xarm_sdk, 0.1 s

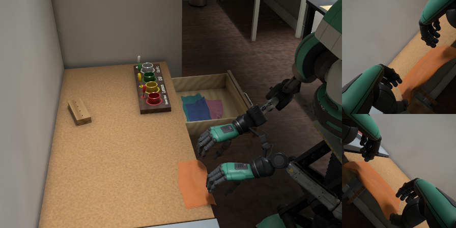R 487 -63 845, 45 0 -89, 86 25 44, 40, tips 15 19 124, 21 74 126, 4 74 125, -12 75 121, -28 77 109. L 491 105 846, 45 1 -90, -87 25 -43, 40, tips 15 -19 124, 21 -74 125, 4 -74 125, -13 -75 122, -28 -76 109. Base. Camera 749 1000 1763, -10 -82 -56, -99 13 -1
right.set_servo_cartesian([486.8, -62.8, 845.3, 153.8, 6.5, 102.9])
right.set_gripper_position(355)
right.move_thumb(14.9, 19.2, 124.5)
right.move_index(21.1, 74.4, 125.8)
right.move_middle(4.4, 74.2, 125.3)
right.move_ring(-12.4, 75.0, 121.2)
right.move_little(-27.7, 76.8, 109.2)
left.set_servo_cartesian([491.3, 104.6, 845.7, -154.4, 6.7, -102.6])
left.set_gripper_position(352)
left.move_thumb(15.1, -19.3, 124.3)
left.move_index(20.9, -74.3, 125.4)
left.move_middle(4.0, -73.9, 125.3)
left.move_ring(-13.0, -74.6, 122.1)
left.move_little(-27.7, -76.4, 109.0)
base.move(0.0, 0.0, 0.0)

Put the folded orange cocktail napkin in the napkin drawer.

right.set_servo_cartesian([479.5, -62.7, 837.9, 148.4, 7.7, 102.3])
right.set_gripper_position(354)
right.move_thumb(15.0, 18.5, 124.3)
right.move_index(21.7, 74.7, 125.5)
right.move_middle(4.4, 74.0, 125.2)
right.move_ring(-12.3, 74.5, 121.6)
right.move_little(-27.7, 76.1, 109.4)
left.set_servo_cartesian([485.0, 106.7, 838.8, -149.2, 7.8, -101.9])
left.set_gripper_position(350)
left.move_thumb(15.1, -19.0, 124.1)
left.move_index(20.6, -73.6, 125.5)
left.move_middle(3.9, -74.0, 125.3)
left.move_ring(-13.0, -74.8, 122.1)
left.move_little(-27.3, -75.7, 109.4)
